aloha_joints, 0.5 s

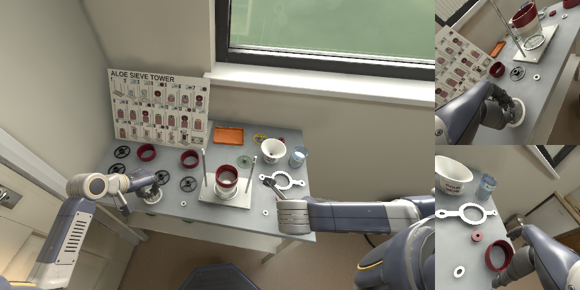R joints 66 65 -137 125 19 -103 144, 292 -278 53, 0 0 -100, 42 -91 0, 92, tips 15 -6 125, 24 101 125, 7 100 125, -10 40 66, -21 39 59. L joints 91 28 -95 103 49 -69 -37, 418 199 44, 0 0 -100, -71 70 0, 3, tips 16 -36 124, 24 -54 126, 6 -55 125, -10 -40 62, -21 -40 56. Torso joints 609. Base. Head -5 52. Camera 108 -7 683, 62 -6 -78, -9 -100 0
[1.581, 0.484, -1.659, 1.805, 0.862, -1.202, -0.637, 0.03, 0.016, -0.036, 0.124, 0.024, -0.054, 0.126, 0.006, -0.055, 0.125, -0.010, -0.040, 0.062, -0.021, -0.040, 0.056, 1.147, 1.135, -2.384, 2.182, 0.332, -1.792, 2.515, 0.96, 0.015, -0.006, 0.125, 0.024, 0.101, 0.125, 0.007, 0.100, 0.125, -0.010, 0.040, 0.066, -0.021, 0.039, 0.059, 0.609, 0.000, 0.000, 0.000, -0.089, 0.900]

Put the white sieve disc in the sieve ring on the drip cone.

[1.365, 0.398, -1.608, 2.109, 0.569, -1.415, -0.172, 0.00, 0.016, -0.045, 0.120, 0.023, -0.048, 0.123, 0.006, -0.048, 0.122, -0.010, -0.041, 0.058, -0.021, -0.041, 0.053, 1.147, 1.135, -2.384, 2.182, 0.332, -1.792, 2.515, 0.96, 0.015, -0.006, 0.125, 0.024, 0.101, 0.125, 0.007, 0.100, 0.125, -0.010, 0.040, 0.066, -0.021, 0.039, 0.059, 0.609, 0.000, 0.000, 0.000, -0.089, 0.900]
